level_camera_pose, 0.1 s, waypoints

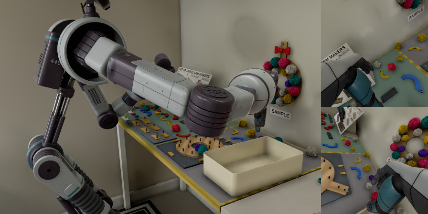R 408 479 1244, -1 100 0, 39 1 92, 50, tips 21 23 154, 34 93 155, 9 94 154. L 112 469 1675, 0 100 1, -89 0 -45, 119, tips 21 14 152, 30 -130 154, 6 -130 154. Base. Camera 620, -1 29 96, 100 5 0
R602620561499600500539501592050t500500500i500500500m500500500 L528617669500600501411500455119t500500500i500500500m500500500 B500500500

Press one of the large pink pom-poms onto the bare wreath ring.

R609620559500600500538500593050 L528617669500600500411500455119
